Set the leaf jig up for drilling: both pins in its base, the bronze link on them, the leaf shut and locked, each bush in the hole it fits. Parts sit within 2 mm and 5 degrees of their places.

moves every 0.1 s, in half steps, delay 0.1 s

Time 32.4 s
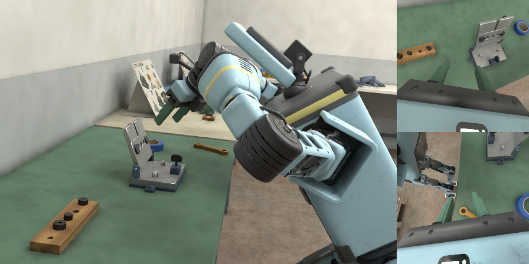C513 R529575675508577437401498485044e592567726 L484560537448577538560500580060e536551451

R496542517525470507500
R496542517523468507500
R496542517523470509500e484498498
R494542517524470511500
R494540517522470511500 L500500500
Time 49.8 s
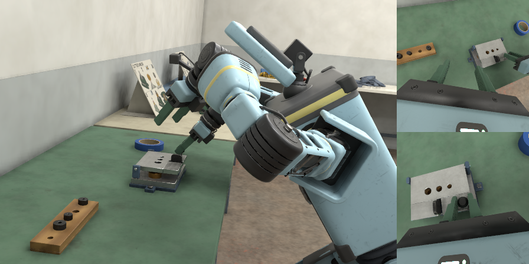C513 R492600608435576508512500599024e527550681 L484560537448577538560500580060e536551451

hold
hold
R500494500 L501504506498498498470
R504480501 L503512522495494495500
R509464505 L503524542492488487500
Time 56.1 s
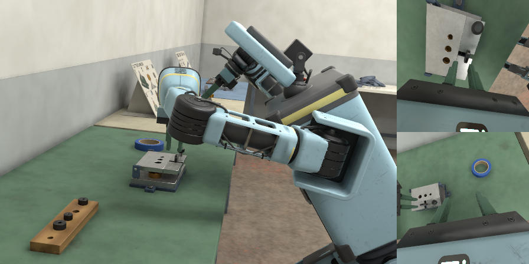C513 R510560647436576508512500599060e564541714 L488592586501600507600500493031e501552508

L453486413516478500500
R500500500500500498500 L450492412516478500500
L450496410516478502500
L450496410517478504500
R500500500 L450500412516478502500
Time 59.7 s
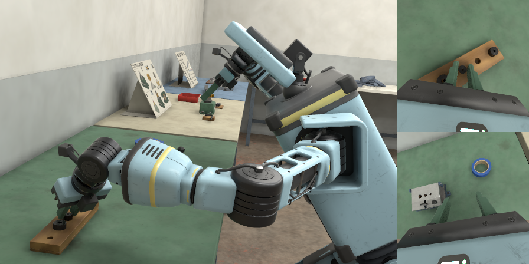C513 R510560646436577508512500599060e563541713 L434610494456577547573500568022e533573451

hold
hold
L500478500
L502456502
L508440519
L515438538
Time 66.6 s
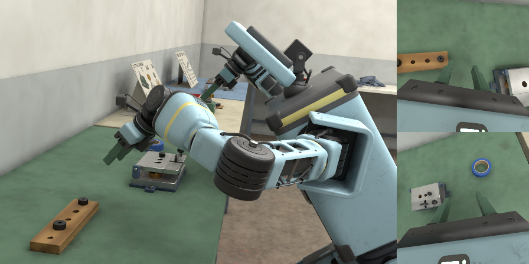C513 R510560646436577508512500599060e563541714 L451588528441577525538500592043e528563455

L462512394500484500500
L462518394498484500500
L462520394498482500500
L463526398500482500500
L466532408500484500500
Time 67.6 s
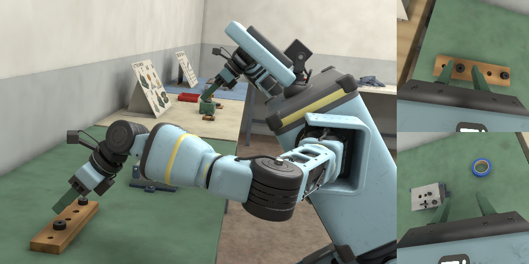C513 R510560646436577508512500599060e563541714 L434601481436577508512500599043e540568446

L500504500
hold
hold
hold
L494516501
L488532504
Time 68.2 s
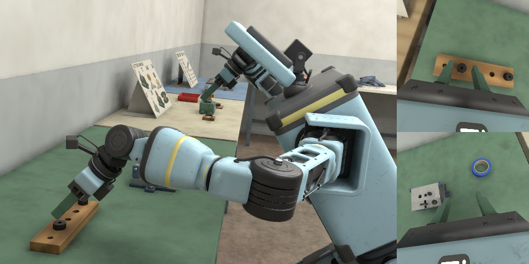C513 R510560646436577508512500599060e563541714 L434603481436577507511500599043e540568446

L490538503
L494530501
L498518498
hold
hold
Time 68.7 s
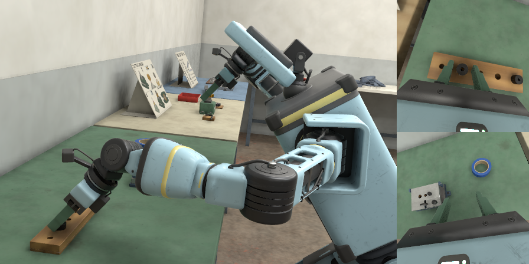C513 R510560646436577508512500599060e563541714 L432611481436577507511500599043e538570447

L500498500500500500460
L500498502500500500460
L500500502500500500460
L500500500500500500472
hold
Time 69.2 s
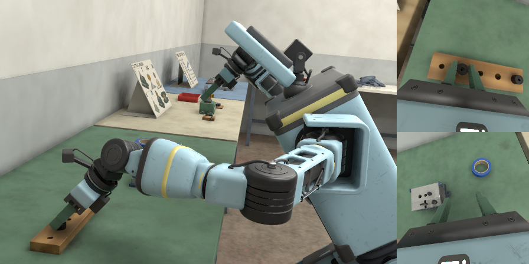C513 R510560646436577508512500599060e563541714 L432611481436577507511500599027e538570447

hold
L500480500
L500458502
L506442517500504500500
L515440536500508500500
L524446561500510500500
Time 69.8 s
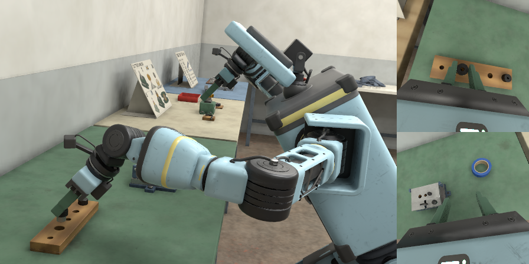C513 R509560646436577508512500599060e563541713 L433602483436577508513500599027e538569448

L533454583500512500500
L538464594500514500500e489484507
L540472596500514500500
L541478598500514500500
L541482600500514500500
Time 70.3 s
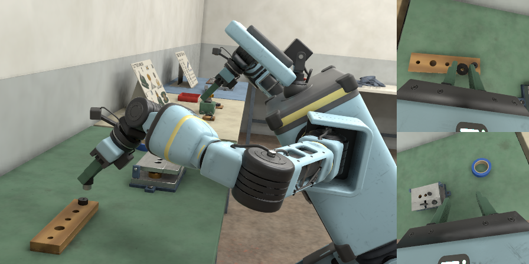C513 R510560646436577508512500599060e563541714 L443591506437577515524501597027e535565449

L541482600500514500500
L541486600500514500500e467486526
L541488598500514500500e466482531
L541490600500514500500
L541492600500514500500
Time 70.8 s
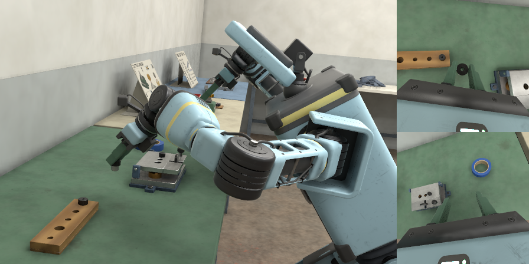C513 R510560646436577508512500599060e563541714 L453587533440576523537501593027e527562456

L541494600502514498500
L541496600502514498500e458488548
L543498599500514500500e457484556
L543502599500514500500e457488560
L541502598500514500500e458492566
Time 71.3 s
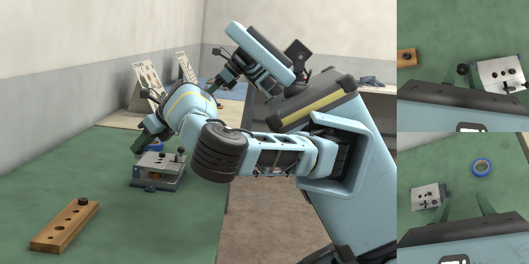C513 R509560646436577508512500599060e563541714 L465586560444577531548501587027e516559469

L540510596500514500500e460498568
L538516590500512500500e466498563
L532524575502510500500
L523528555502508502500
L514530532500506500500
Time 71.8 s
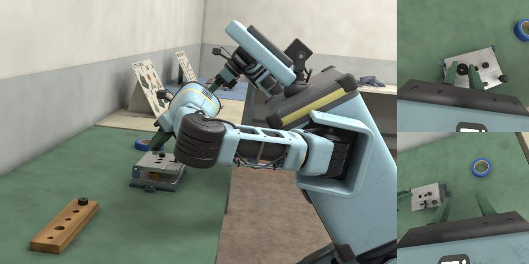C513 R510560647436577508512500599060e563540714 L474590583447577537558500582027e506559486

L508524515500506500500
L503514506
hold
hold
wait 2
L500502498
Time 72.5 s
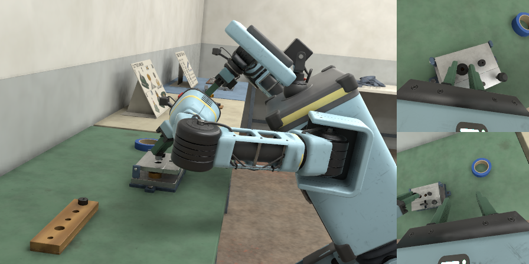C513 R510560646436577508512500599060e563541714 L476595587448576539560500580027e504562489

L498506498
L498510500
L500510500
L500510500
L500512500
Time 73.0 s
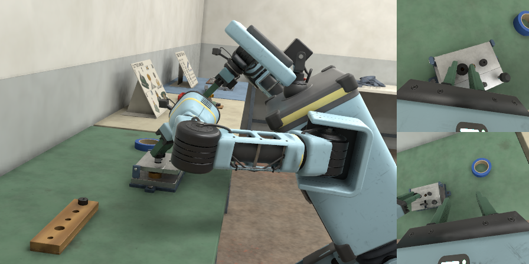C513 R509560646436577508512500599060e563541714 L476597587448576539560500580027e504563489

L500512500
L500512500
L500510500
L500512500
hold
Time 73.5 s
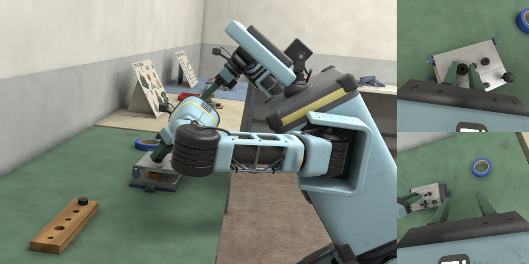C513 R510560646436577508512500599060e563541714 L476600587448576538560500580027e504565489

hold
L500500500500500500512
hold
hold
hold
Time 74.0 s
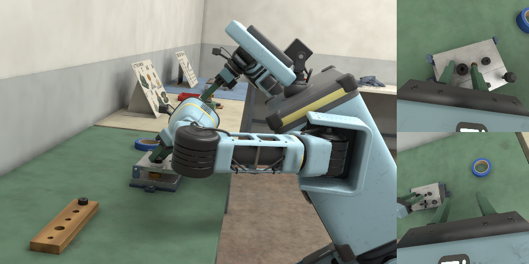C513 R510560646436577508512500599060e563541714 L476600587448576539560500580039e504565489

hold
L498484496500498500500
L495464489e503476496
L479456464500496500500e514470468
L463462434500494500500
L452472411500494500500
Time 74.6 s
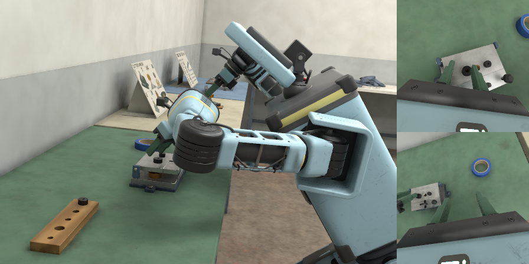C513 R510560647436577508512500599060e563541714 L472593581447576537558500581039e505562486

L449488404500494498500
L445496402500494498500
L445500402500494500500e543504440
L447504400500492500500
L447506402500492500500
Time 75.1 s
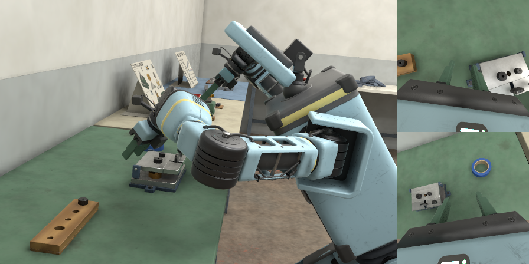C513 R509560646436577508512500599060e563541714 L458591555446577534554500584039e516562468

L445510402500494500500
L445514402500494500500
L447518404500492500500
L450524410500492500500
L458528421e524506479
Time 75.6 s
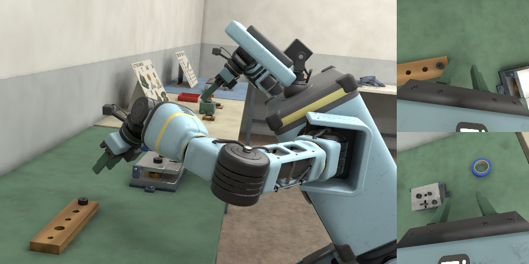C513 R510560646436577508512500599060e563541714 L444595529444577531548500588039e526566457

L466534438500496502500
L477530461500496502500
L489528479
L497518492498498500500
hold
